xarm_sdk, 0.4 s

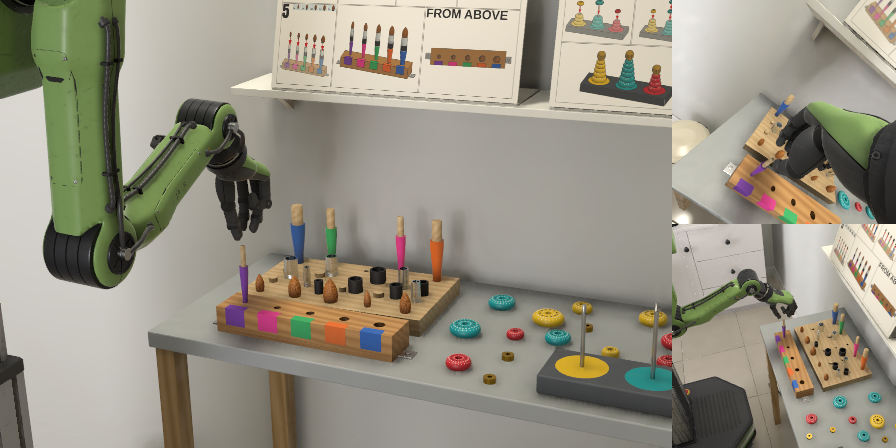R 438 -139 167, 5 0 -100, 100 5 5, 20, tips 15 29 124, 24 64 125, 6 65 126, -10 40 65. Base. Camera -969 -985 707, 85 42 -31, 43 -90 -3
arm.set_servo_cartesian([438.3, -138.8, 166.7, 177.0, 0.1, 92.9])
arm.set_gripper_position(179)
arm.move_thumb(14.8, 29.4, 124.2)
arm.move_index(23.8, 64.4, 125.4)
arm.move_middle(5.8, 64.7, 125.6)
arm.move_ring(-10.2, 40.4, 65.3)
base.move(0.0, 0.0, 0.0)

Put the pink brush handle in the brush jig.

arm.set_servo_cartesian([503.5, -182.9, 180.7, 177.1, -1.1, 83.6])
arm.set_gripper_position(208)
arm.move_thumb(14.8, 27.7, 124.2)
arm.move_index(23.8, 66.3, 125.5)
arm.move_middle(5.8, 66.4, 125.6)
arm.move_ring(-10.2, 40.8, 65.4)
